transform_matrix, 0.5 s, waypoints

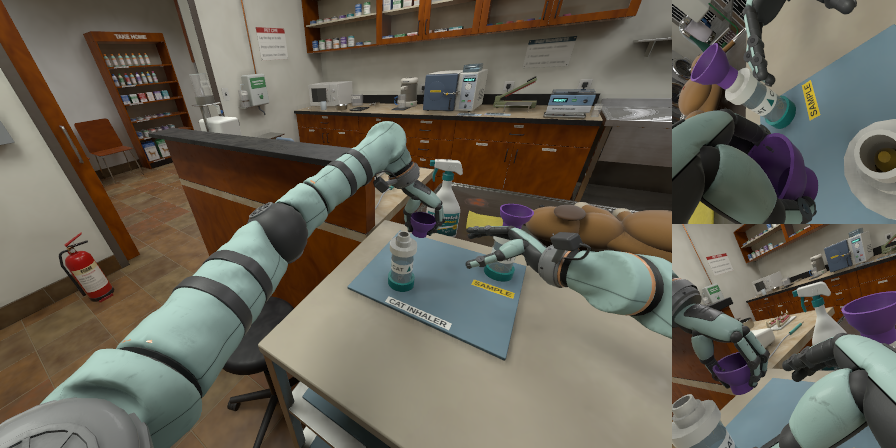R 608 99 138, -16 91 -38, 98 20 7, 81, tips 13 -9 103, 18 87 105, 3 87 105. L 657 214 116, -3 9 -100, -38 92 9, 26, tips 13 -20 103, 17 -59 104, 3 -58 105. Base. Camera 138 53 449, 68 52 -51, 57 -82 -7
right matrix: -0.133 0.978 -0.158 0.608 0.359 0.196 0.913 0.099 0.924 0.065 -0.377 0.138; gripper: 0.081; thumb: 0.013 -0.009 0.103; index: 0.018 0.087 0.105; middle: 0.003 0.087 0.105
left matrix: -0.923 -0.383 -0.031 0.657 -0.384 0.919 0.090 0.214 -0.006 0.095 -0.995 0.116; gripper: 0.026; thumb: 0.013 -0.020 0.103; index: 0.017 -0.059 0.104; middle: 0.003 -0.058 0.105
base: 0.000 0.000 0.000

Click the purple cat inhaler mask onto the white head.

right matrix: -0.138 0.977 -0.161 0.608 0.362 0.201 0.910 0.099 0.922 0.068 -0.381 0.138; thumb: 0.013 -0.009 0.104; middle: 0.003 0.087 0.106
left matrix: -0.923 -0.377 -0.079 0.593 -0.385 0.902 0.195 0.218 -0.003 0.210 -0.978 0.176; gripper: 0.012; thumb: 0.017 -0.055 0.088; index: 0.017 -0.034 0.096; middle: 0.004 -0.046 0.100
base: 0.000 0.001 0.001
